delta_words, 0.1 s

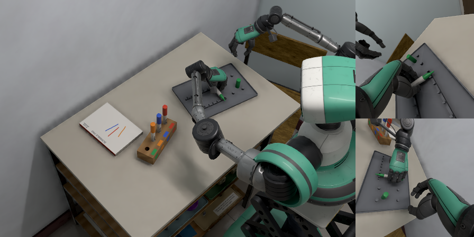R 308 1353 1346, -2 100 0, -100 -2 -2, 28, tips 15 26 124, 24 68 126, 6 68 125, -10 40 66, -22 39 60. L 214 1462 1234, 3 99 10, -86 8 -50, 13, tips 15 -31 125, 21 -59 126, 4 -60 126, -13 -64 122, -28 -59 110. Base. Camera 1486, 3 80 59, 100 -3 0

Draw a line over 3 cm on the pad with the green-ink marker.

R left 1 down 3 near 9 tipaway 0 open 1t500500500m500500500r500500499l500500500 L right 0 close 13t502478492i500511496m501505497r501504499l500503500 B500500500
